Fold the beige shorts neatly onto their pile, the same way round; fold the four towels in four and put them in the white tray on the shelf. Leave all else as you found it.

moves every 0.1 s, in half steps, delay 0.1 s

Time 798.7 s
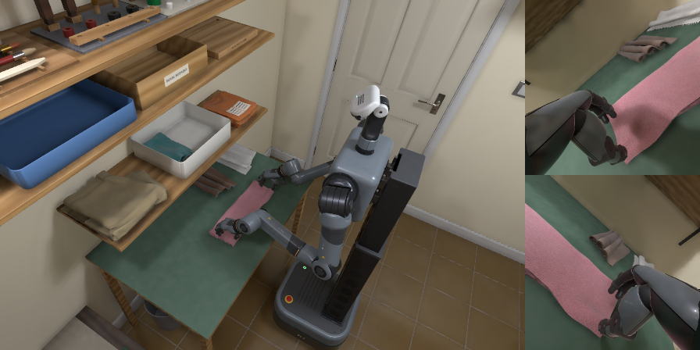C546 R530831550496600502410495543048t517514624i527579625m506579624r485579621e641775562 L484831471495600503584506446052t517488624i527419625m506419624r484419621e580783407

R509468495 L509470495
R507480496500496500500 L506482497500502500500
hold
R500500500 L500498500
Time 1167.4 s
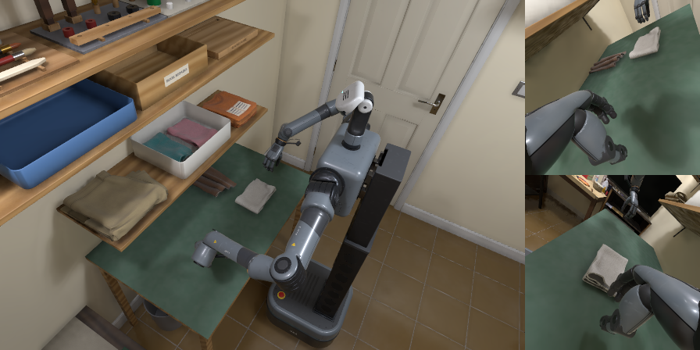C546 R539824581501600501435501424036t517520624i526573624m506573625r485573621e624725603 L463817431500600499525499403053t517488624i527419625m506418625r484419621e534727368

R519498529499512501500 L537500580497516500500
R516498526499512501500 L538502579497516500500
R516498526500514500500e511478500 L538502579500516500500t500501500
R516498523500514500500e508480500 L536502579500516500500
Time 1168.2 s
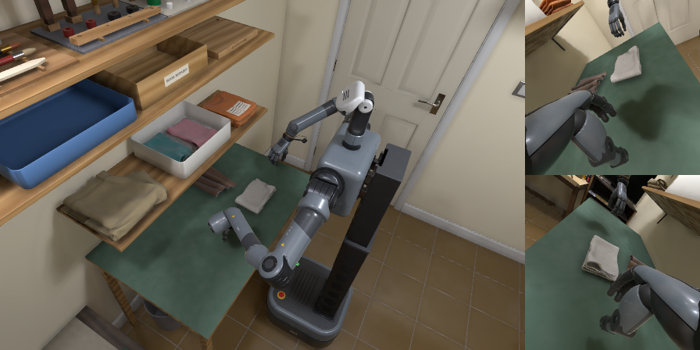C546 R546823591500600500422500438036t517520624i526573624m506573625r485573621e631718603 L479818466500600496501496400061t517492624i527415625m506415625r484414621e527738375

R515500522500510500500 L536504579499514501500
R515500522500508500500 L536504579499514501500
R515500522500508500500 L536504579497516500500
R515500522500508500500 L536504579497516500500
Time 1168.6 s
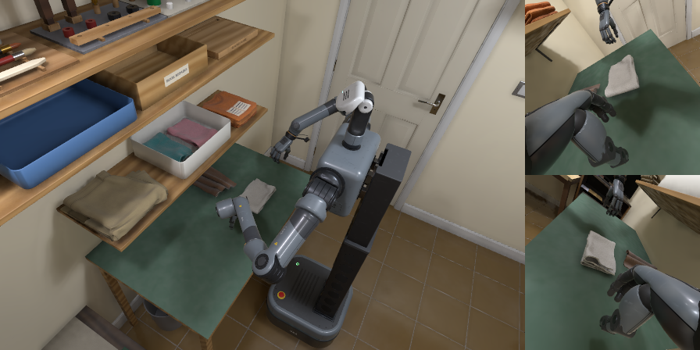C546 R549823596500600500418500443036t517520624i526573624m506573625r485573621e633716602 L487819483499600495490495401061t517492624i527415625m506415625r484414621e522748384

R515500522500510500500 L534504580499514501500
R513500520500510500500 L536506579500514500500
R514500517500508500500 L534506578500514500500
R512500516500508500500 L536506579499514501500
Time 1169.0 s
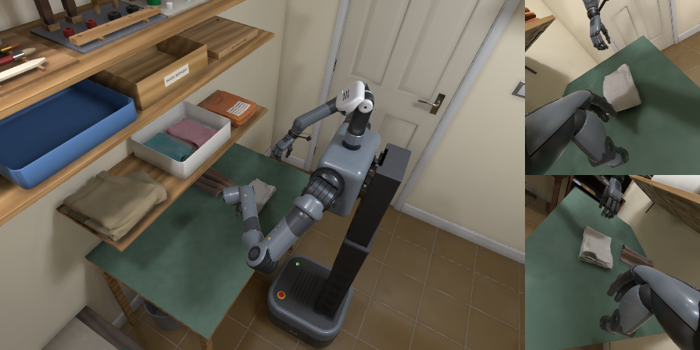C546 R552823601500600500414500449036t517520624i526573624m506573625r485573621e635715602 L494820501499600493479493402061t517492624i527415625m506415625r484414621e517757396

R509500513500508500500 L536506579499514501500
R507500510500508500500 L536508579499516501500
R505500509500508500500 L537508578499516501500
R504500504500506500500 L537508578499514501500
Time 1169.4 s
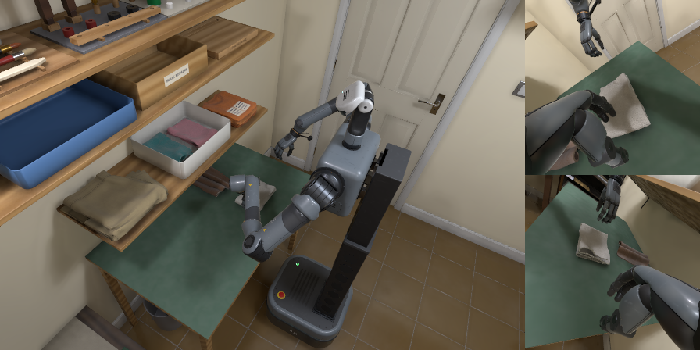C546 R554823604500600500411500454036t517520624i526573624m506573625r485573621e636713601 L502822518497600492468491406061t517492624i527415625m506415625r484414621e513763412

R501500501500506500500 L537510578500512500500
L540510581500510500500
L540512583499508501500
L541514585499508501500
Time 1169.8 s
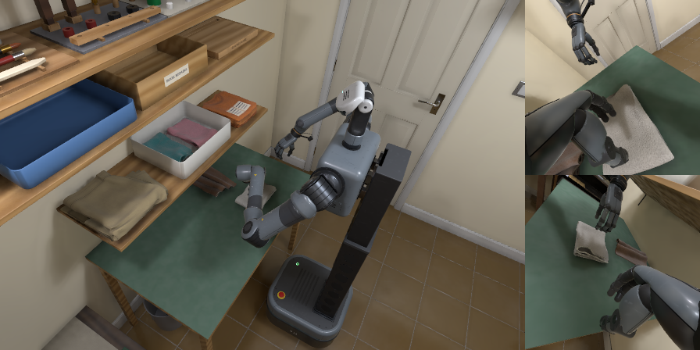C546 R554823604500600500410500457036t517520624i526573624m506573625r485573621e637713601 L510824535496600491460490409061t517492624i527415625m506415625r484414621e512766429

L541518582499510501500
L539522576500510503500
L536526568500508503500
L531538556500506500500
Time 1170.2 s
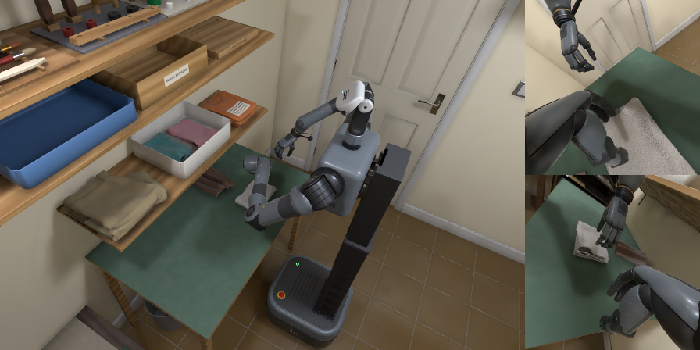C546 R554823604500600500410500457036t517520624i526573624m506573625r485573621e637713601 L518829553494599489454488412061t517492624i527415625m506415625r484414621e514767448

L524546546500506500500
L513532526
L504510507
hold
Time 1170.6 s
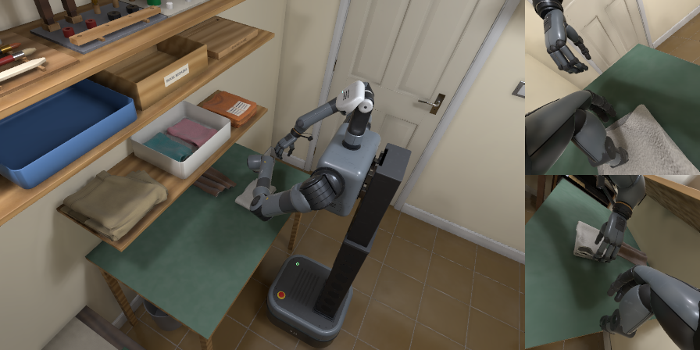C546 R554823604500600500410500457036t517520624i526573624m506573625r485573621e637713601 L523836561494599489451487414061t517492624i527415625m506415625r484414621e519766460

hold
hold
hold
L501508501
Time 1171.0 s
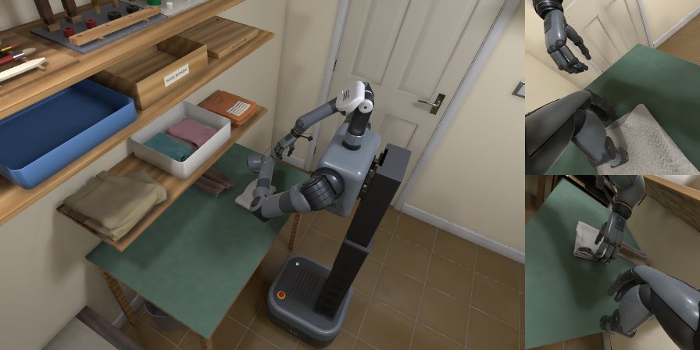C546 R554823604500600500410500457036t517520624i526573624m506573625r485573621e637713601 L523836560494599489451488414061t517492624i527415625m506415625r484414621e519766460

L501516501
L503520503
L503518503
L501510501
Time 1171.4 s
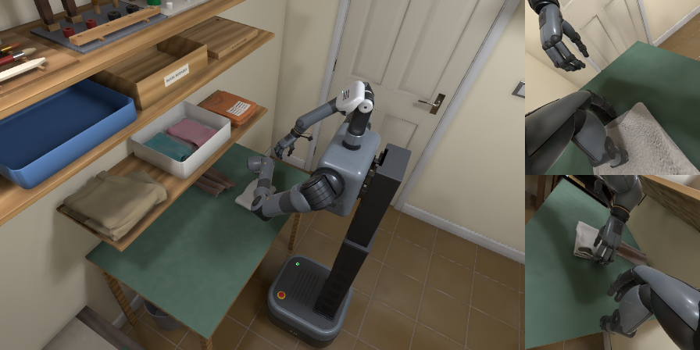C546 R554823604500600500410500457036t517520624i526573624m506573625r485573621e637713601 L523839561494599489451487414061t517492624i527415625m506415625r484414621e520767461

L500504500
hold
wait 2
L500502500
L500504500
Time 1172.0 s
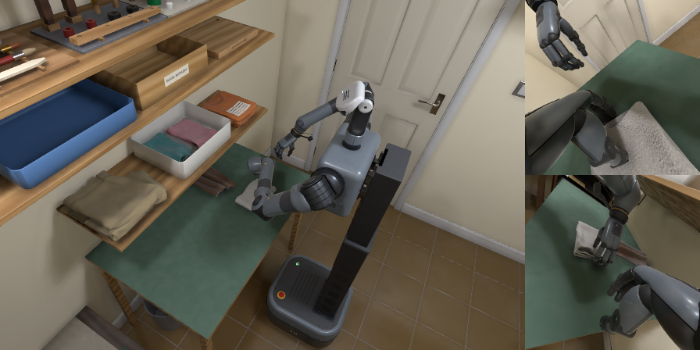C546 R554823604500600500410500457036t517520624i526573624m506573625r485573621e637713601 L523840561494599489451487414061t517492624i527415625m506415625r484414621e520767461

L500506497
L500506497t500499500
L499506499
L500506500
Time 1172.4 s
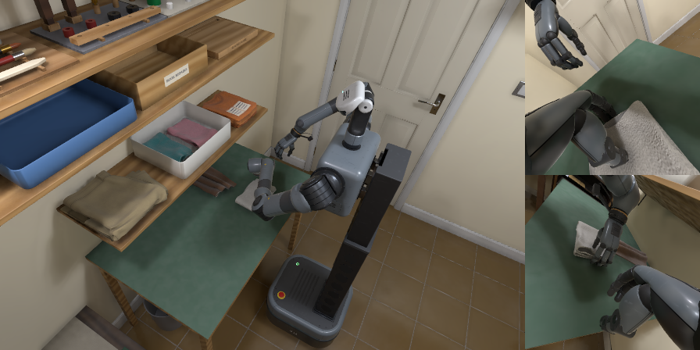C546 R554823604500600500410500457036t517520624i526573624m506573625r485573621e637713601 L523841561494599489451487414061t517492624i527415625m506415625r484414621e521767461

L500506500
hold
Lm500499500
Li500499500
hold
hold
Lt500494500i500505500m500505500r500505500
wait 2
